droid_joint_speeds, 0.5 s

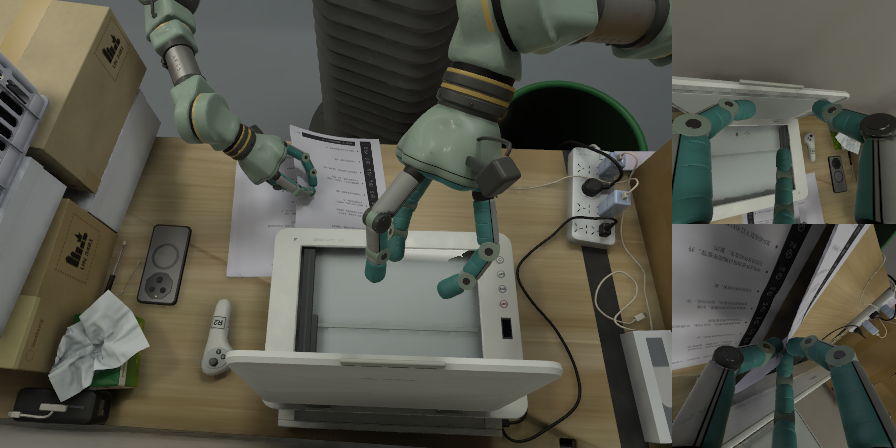R joints 57 24 -68 77 -105 76 87, 523 8 846, -11 67 -73, -30 68 67, 4, tips 0 -10 146, 9 6 146, -8 6 146. L joints 100 39 -76 88 -149 90 -13, 716 245 1233, 80 1 -60, 50 -58 64, 64, tips 0 40 147, 34 -20 146, -34 -20 146. Torso joints 392. Base. Camera 853 249 1667, -32 -18 -93, -41 91 -4

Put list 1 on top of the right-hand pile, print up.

[0.02, 0.11, 0.03, -0.16, 0.11, 0.07, -0.24, 0.99, 0.000, 0.000, 0.000, 0.000, 0.000, 0.000, 0.000, 0.000, 0.000, 0.00, 0.00, 0.00, 0.00, 0.00, 0.00, 0.00, 0.55, 0.000, 0.000, 0.000, 0.000, 0.000, 0.000, 0.000, 0.000, 0.000, 0.000, 0.000, 0.000, 0.000]
